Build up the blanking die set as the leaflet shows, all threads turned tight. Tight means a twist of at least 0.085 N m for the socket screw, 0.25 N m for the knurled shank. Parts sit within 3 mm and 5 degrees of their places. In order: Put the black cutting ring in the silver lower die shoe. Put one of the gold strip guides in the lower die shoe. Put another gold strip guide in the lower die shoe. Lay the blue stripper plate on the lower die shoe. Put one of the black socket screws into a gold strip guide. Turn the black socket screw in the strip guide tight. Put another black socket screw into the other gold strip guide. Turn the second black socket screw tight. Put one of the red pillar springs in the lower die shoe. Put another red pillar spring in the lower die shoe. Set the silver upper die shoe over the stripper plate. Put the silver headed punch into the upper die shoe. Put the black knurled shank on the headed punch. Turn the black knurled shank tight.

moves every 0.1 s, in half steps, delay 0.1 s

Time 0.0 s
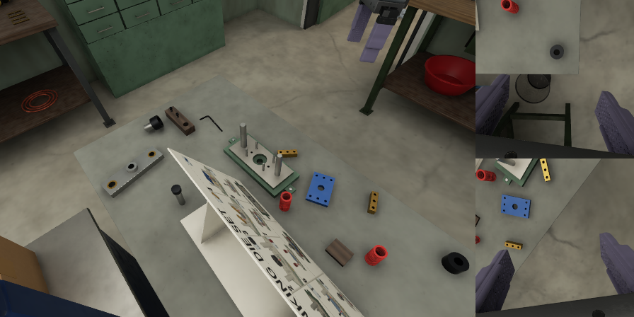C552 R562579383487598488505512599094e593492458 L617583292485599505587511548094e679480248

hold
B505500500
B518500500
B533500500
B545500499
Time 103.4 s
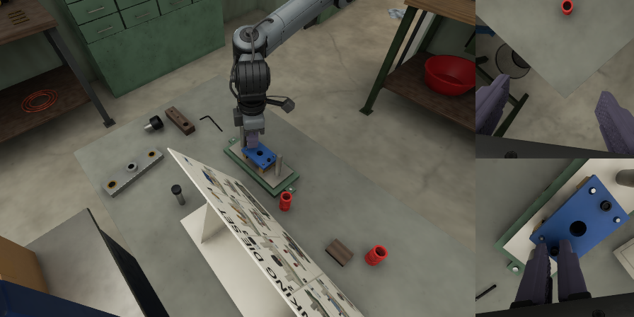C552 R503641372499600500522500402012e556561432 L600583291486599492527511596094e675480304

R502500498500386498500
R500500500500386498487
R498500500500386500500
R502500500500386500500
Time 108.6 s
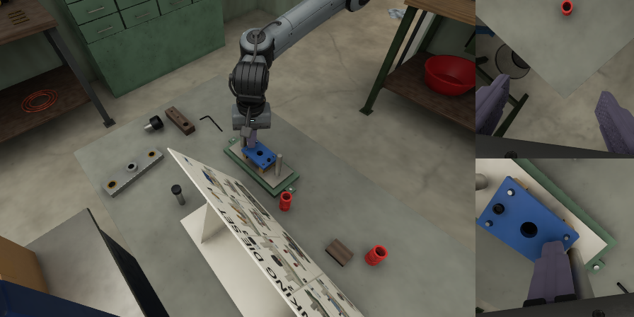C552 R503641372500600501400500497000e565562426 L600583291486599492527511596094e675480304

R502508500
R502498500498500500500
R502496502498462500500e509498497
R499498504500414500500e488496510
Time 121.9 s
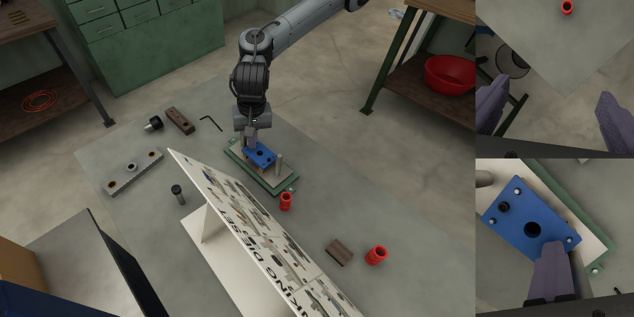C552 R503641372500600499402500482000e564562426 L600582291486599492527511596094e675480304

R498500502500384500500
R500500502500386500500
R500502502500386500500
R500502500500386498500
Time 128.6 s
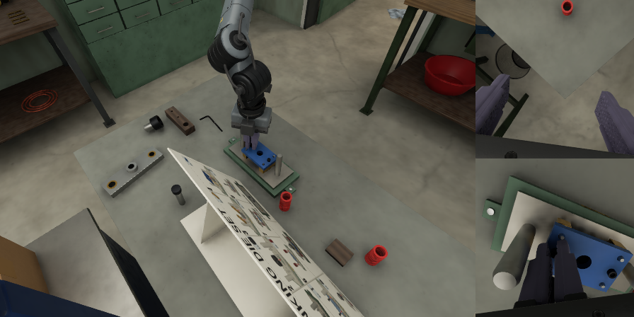C552 R503643372500600500596500471008e507542442 L600582291486599492527511596094e675480304

R500502502500578500500
R500502502500558500500
R498502500500522500500
hold
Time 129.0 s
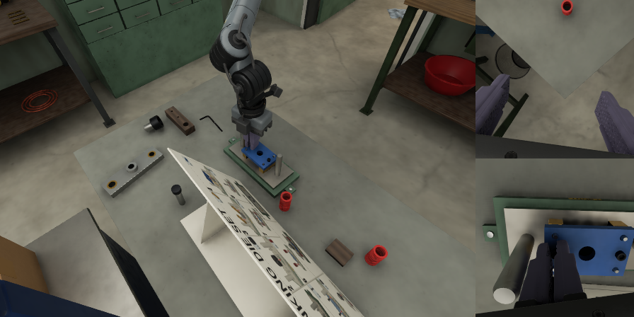C552 R503643372500600500579500439008e514546444 L600582291486599492527511596094e675480304

hold
R498502500500546500500
R498502500500580500500
R498502500500560502500
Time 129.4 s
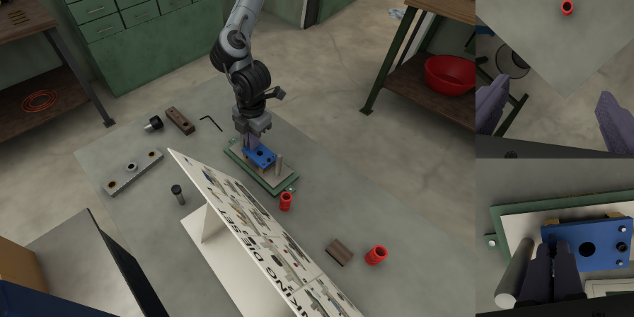C552 R503643372500600500563500423008e518548443 L600583291486599492527511596094e675480304

hold
R498502500500506500500
hold
hold
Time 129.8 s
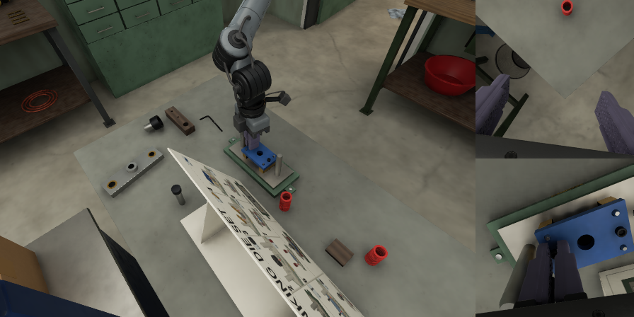C552 R503643372500600500549500413008e524551443 L600582291486599492527511596094e675480304

R498502500500544500500
R498502500500580500500e559526490
R498502502500560500500
hold
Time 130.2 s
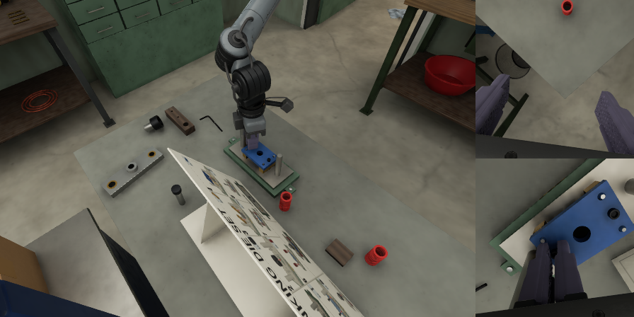C552 R503643372500600500517500401008e530554442 L600583291486599492527511596094e675480304

hold
hold
R498502502500502502510
R498502502500500502504
hold
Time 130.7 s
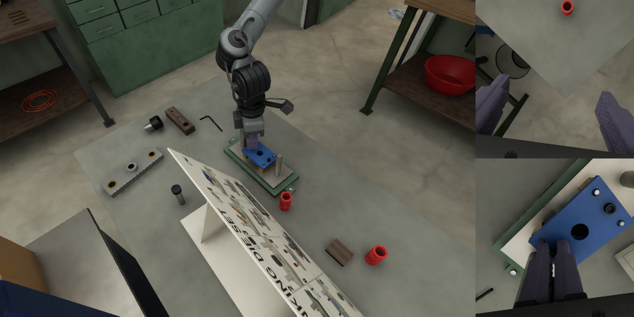C552 R503643372500600500512500401008e532554442 L600582291486599492527511596094e675480304

R498502502502500500500
R499502508502478500500
R499502506500436500500
R498500502500408500500
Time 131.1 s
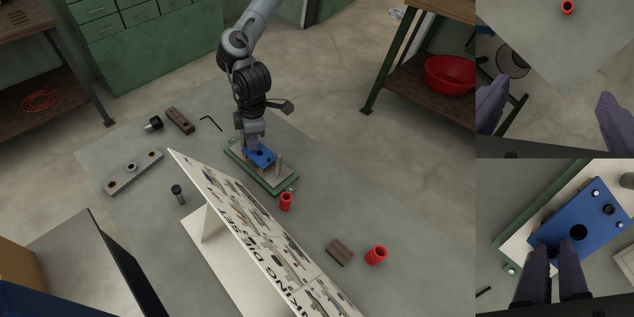C552 R503643372500600500519500402012e531554442 L600582291486599492527511596094e675480304

R498498498500400500500
R500500500500400500500
R500500500500400500500
R500500500500422498500
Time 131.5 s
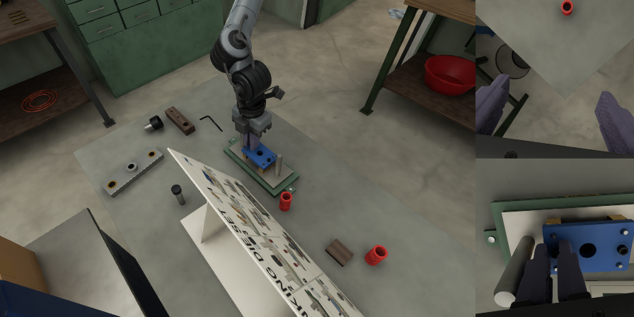C552 R503643372499600500580500439012e514546444 L600582291486599492527511596094e675480304

R500498498500464498500
R500500502500492500500
R500500502
R500500502500500500488
hold
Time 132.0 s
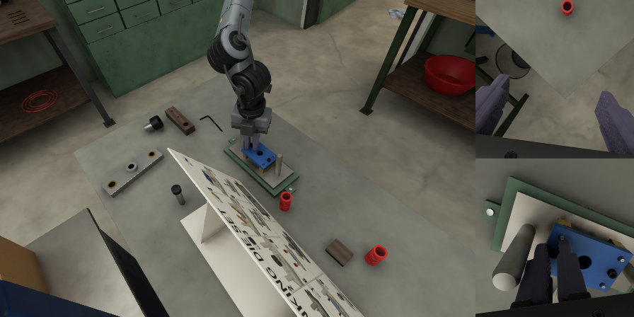C552 R503643372500600500596500471012e506542442 L600582291486599492527511596094e675480304

hold
hold
hold
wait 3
R500500500500542500500
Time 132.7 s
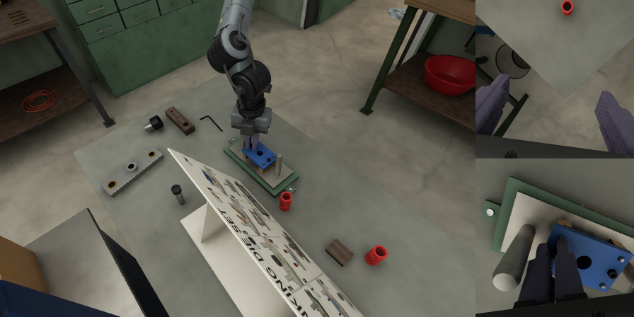C552 R503643372500600500596500471009e506542442 L600582291486599492527511596094e675480304

R500500502500578500500
R500500500500558500500
R498500500
hold
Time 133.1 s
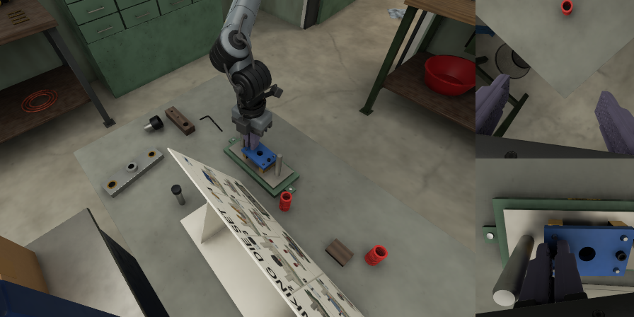C552 R503643372500600500578500438008e514546444 L600582291486599492527511596094e675480304

hold
R498500500500544502500
R498500500500580502500
R498500500500558500500
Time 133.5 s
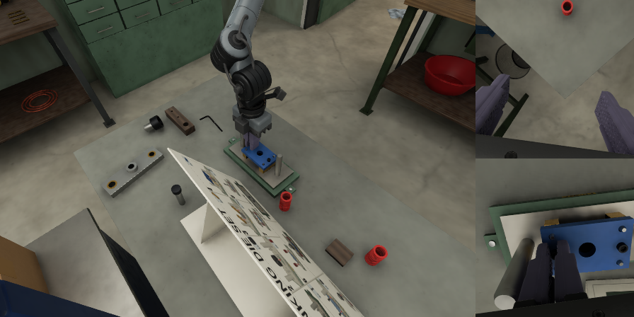C552 R503643372500600500563500422009e517548444 L600583291486599492527511596094e675480304

R498500500500520500500
hold
hold
R496500499500542500500
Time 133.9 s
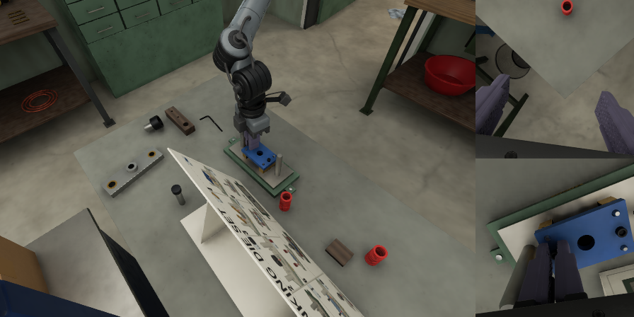C552 R503643372500600500549500413009e523551443 L600583291486599492527511596094e675480304

R496500499500578500500
R498500502500558500500
hold
hold
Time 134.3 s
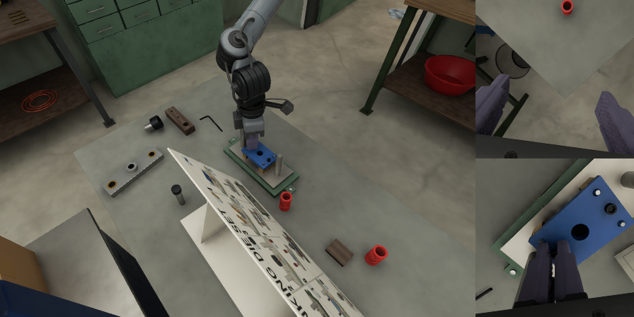C552 R503643372500600500513500401009e533555441 L600582291486599492527511596094e675480304

hold
R498500502500500500510
R498500502500500500504
hold
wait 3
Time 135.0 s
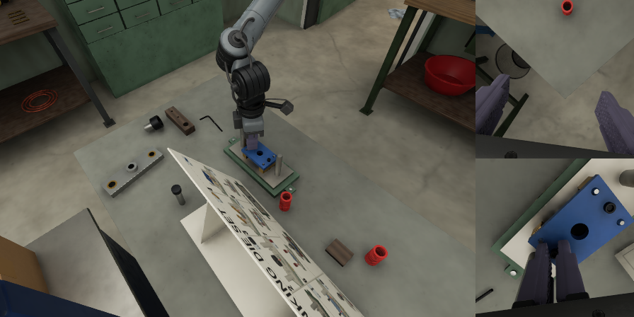C552 R503643372500600500512500401012e533555441 L600582291486599492527511596094e675480304

hold
R500478502e498500500
R500452502e500502498
R500420498e485498495
R498500502
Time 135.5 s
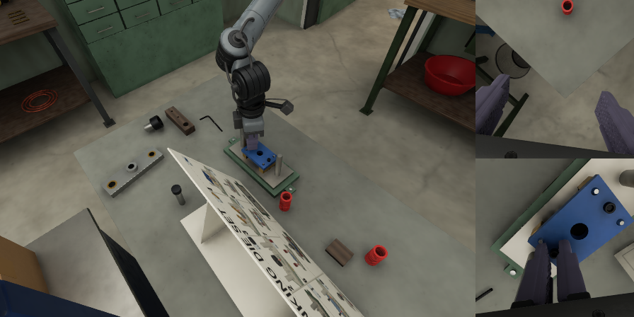C552 R503643372500600499513499401012e532555442 L600582291486599492527511596094e675480304

hold
R499508504
L500502502
hold
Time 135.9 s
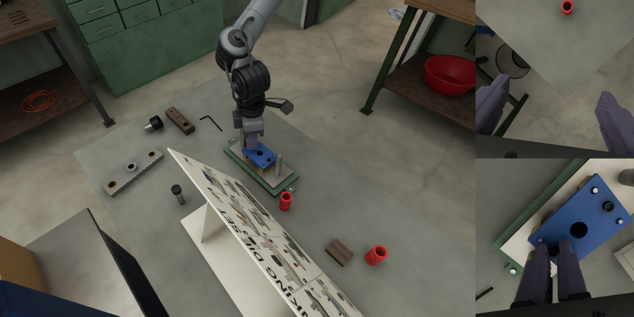C552 R503642372500600500512500401012e532554441 L600583291486599492527511596094e675480304

R498502502500496500500
R500498502500482500500 L498500500
R500490500500468500500 L498500500
R503476496500464500500
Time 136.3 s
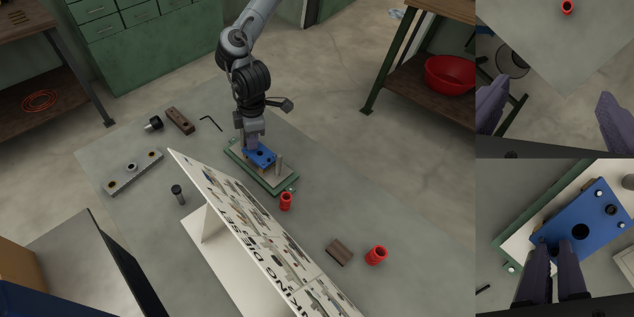C552 R503642372500600500521500402012e531554442 L600583291486599492527511596094e675480304

R507464493500466500500
R505456493500480498500
R503448494500492498500e468494495
R503438494498492500500e443480502
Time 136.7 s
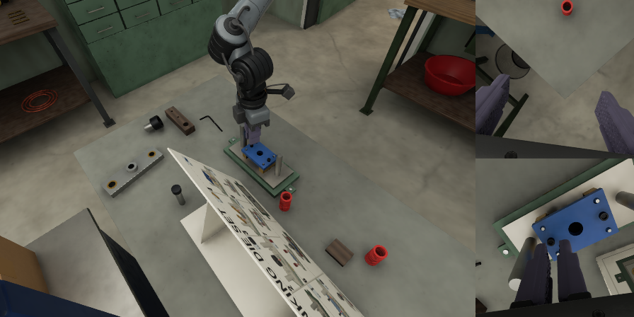C552 R504634371500600499539499408013e527553442 L600583291486599492527511596094e675480304

R506434491498482502539e410456507
R522450475495460503500e396442502
R535472461491438505500e398438491
R542490457491430507500e414448479
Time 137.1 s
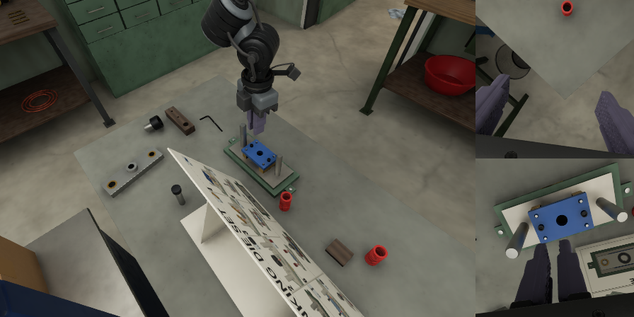C552 R507622367498600496559498419013e510545443 L599583291486599492527511596094e675480304

R542498455490428508500e446472474
R543504453490426510500
R545510453490426510500
R543510453492428513500
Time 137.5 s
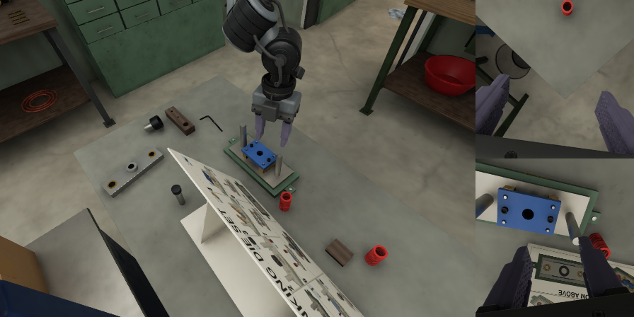C552 R516622357495599487593500463052e497538438 L600583291486599492527511596094e675481304

R541510452493430517500
R543510453493430517500e484506465
R542510455493430519500
R542508455492428521500
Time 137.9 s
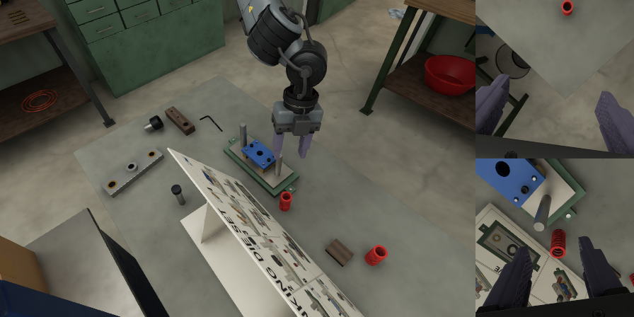C552 R525624346492597479598511515052e493539430 L600583291486599492527511596094e675480304

R541508452494428521500
R541510452496430524500
R543510453496430526500
R542508455496432526500
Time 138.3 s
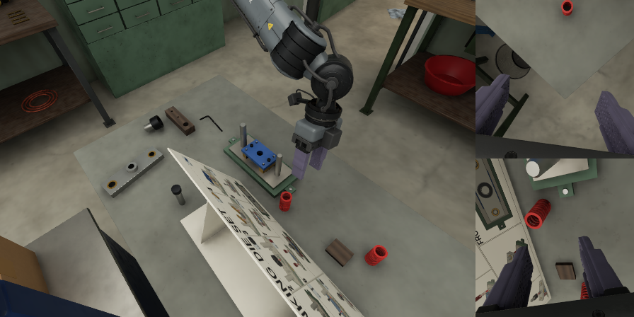C552 R535626336489595470573528562052e488540417 L600583291486599492527511596094e675480304

R542510455497432528500
R542510455497432530500
R542510455497432530500
R542510457499434532500
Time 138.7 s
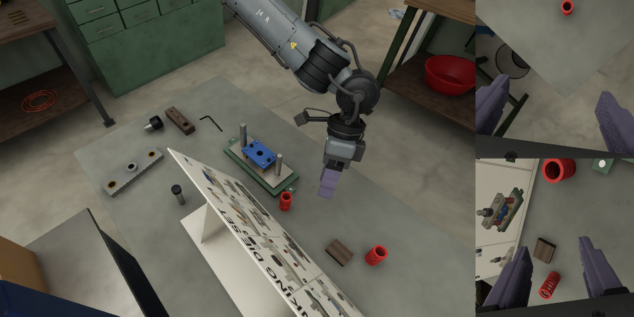C552 R544628325486591461526541587052e486541400 L600583291486599492527511596094e675480304

R544510457500434535500
R544510455500436536500
R542510455500436536500
R542508455501438539500
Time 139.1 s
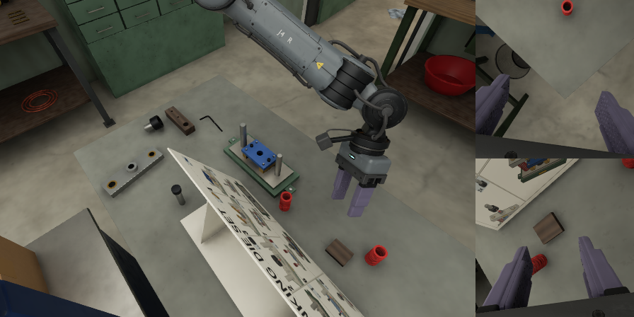C552 R553630315483587453470541586052e490542381 L600583291486599492527511596094e675480304

R542508457501438541500
R544510455503438541500
R542510457503442541500
R539508462502448537500
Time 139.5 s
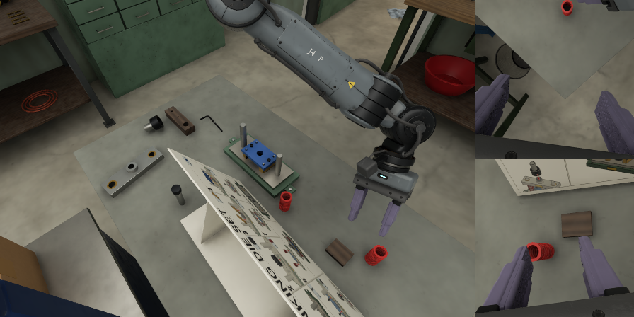C552 R562632304480582446424522561052e498541362 L600583291486599492527511596094e675480304

R532506467502456533500
R522506475502470525500
R515504484501480516500
R507502493501490508500
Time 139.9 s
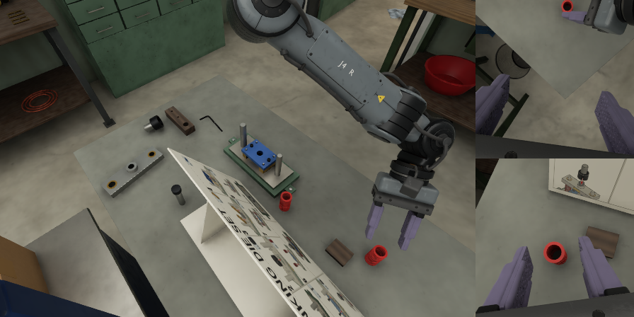C552 R568634298479578441407502536052e507540350 L600583291486599492527511596094e675480304

hold
hold
R500502500
R497514491
R497530483
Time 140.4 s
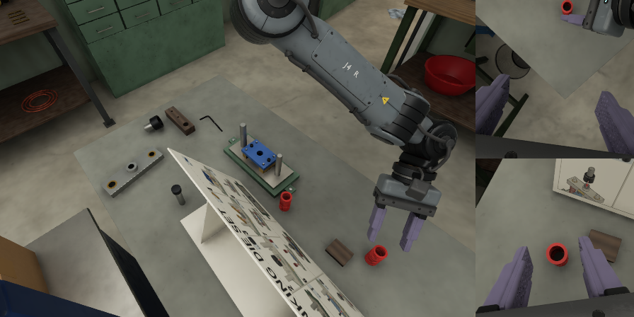C552 R569634297479578441406500533052e508540349 L600583291486599492527511596094e675480304

R496542485
R498546489
R499538494
R498526498
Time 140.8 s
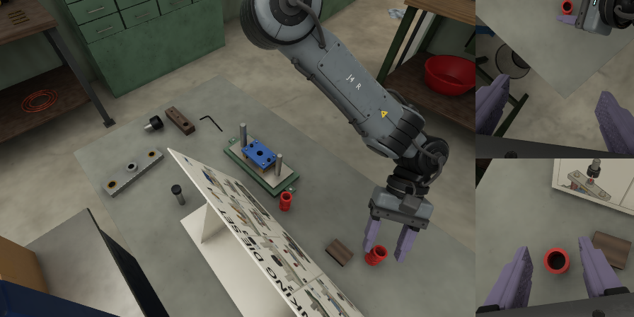C552 R568642294479578440406500534052e513542348 L600583291486599492527511596094e675480304

R500512502
hold
R500500500
R500500500502500500460
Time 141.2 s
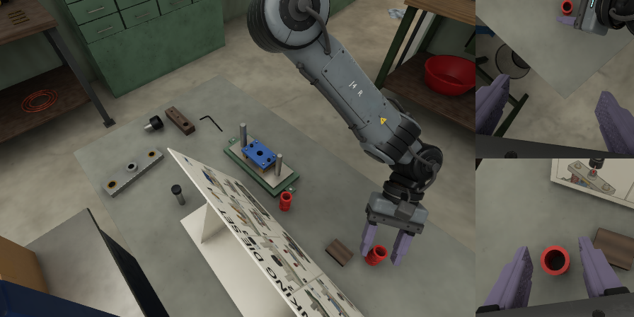C552 R568646294479578441406500533052e515543348 L600583291486599492527511596094e675480304

R500500500502500500460
R500500500500500500460
hold
hold
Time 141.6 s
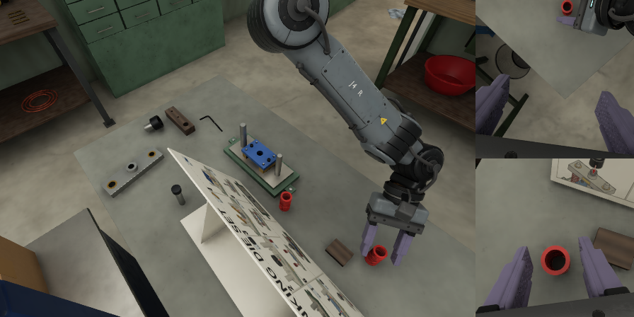C552 R568646294479578441406500533052e515543349 L600583291486599492527511596094e675480304

R500498500500500500460
R500500500500500500471
hold
R500500500
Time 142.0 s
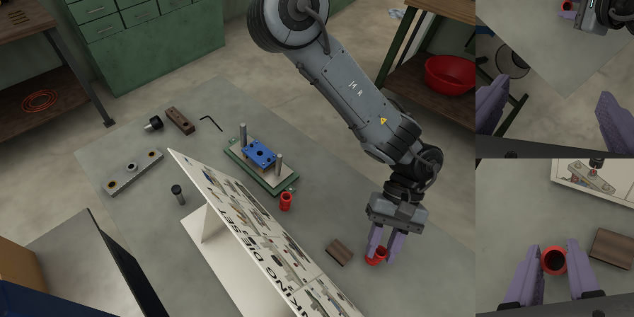C552 R568646294479578441406500533027e515543348 L600583291486599492527511596094e675480304

hold
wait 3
Re497504508
Re494518525
Re493528541
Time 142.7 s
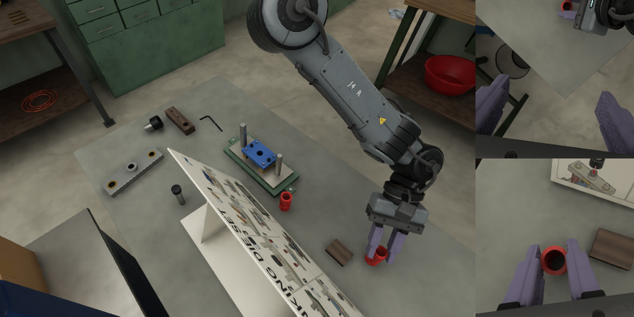C552 R568646294479578441406500533027e515544349 L600583291486599492527511596094e675480304

Re496530546
Re502528545
Re506530548
Re510530548
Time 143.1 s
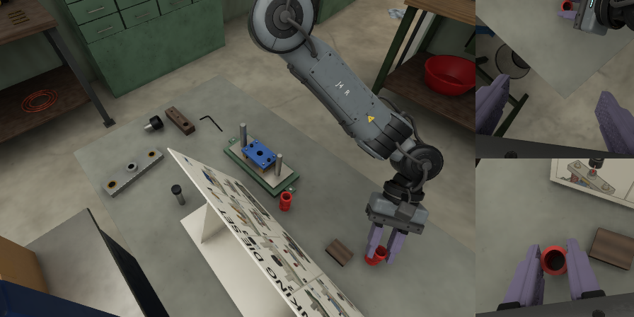C552 R568646294479578441406500534027e514550359 L600583291486599492527511596094e675480304

Re514530549
Re518530550
Re522530550
Re526528551
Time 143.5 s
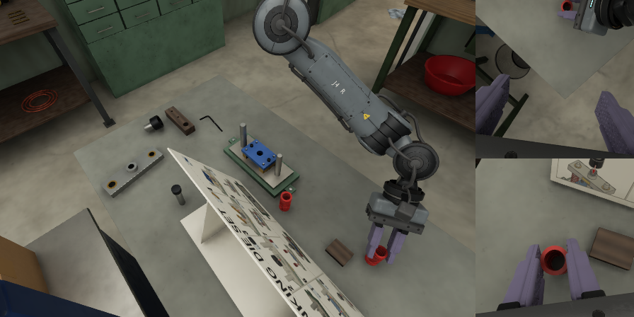C552 R568646294479578441406500534027e517557370 L600583291486599492527511596094e675480304

Re532526550
Re536526551
R500498500e538524551
R497482506e516512537
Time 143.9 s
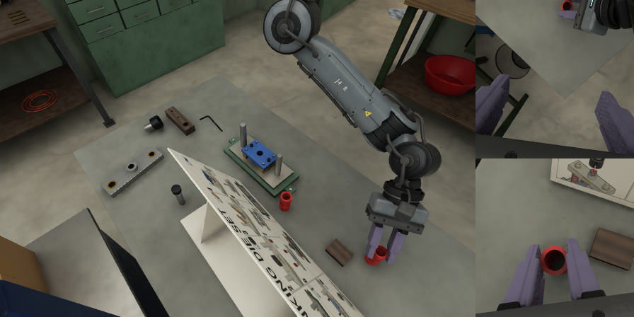C552 R568646294479578441406500534027e524563381 L600583291486599492527511596094e675480304

R490460510500502500500
R471448527500504500500
R453448551500506500500
R442454567500506500500
